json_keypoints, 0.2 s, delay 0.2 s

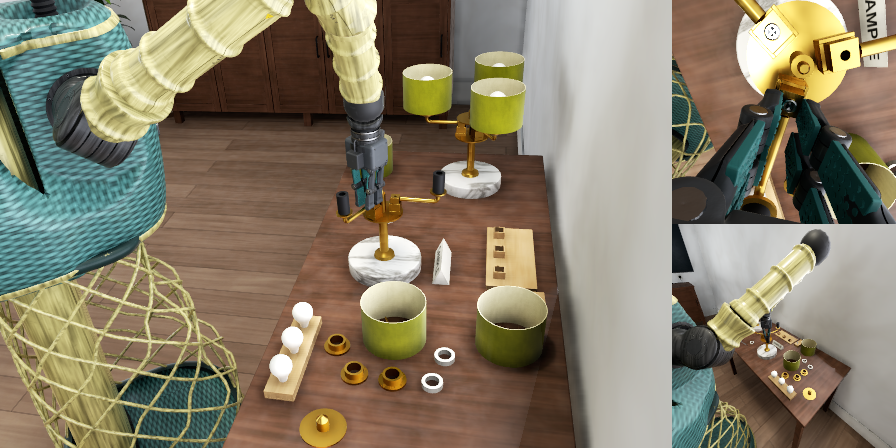R 583 -283 222, 0 0 -100, 35 -94 0, 15. Base. Camera 0 -1370 937, 35 77 -53, 89 -46 -7
{"arm": {"points": [583.2, -283.0, 342.3, 577.1, -266.0, 222.3, 589.3, -299.3, 222.2]}, "base": [0.0, 0.0, 0.000]}

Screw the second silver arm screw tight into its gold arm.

{"arm": {"points": [592.7, -293.4, 340.5, 575.7, -286.4, 220.6, 608.3, -300.5, 220.4]}, "base": [0.1, 0.0, 0.000]}
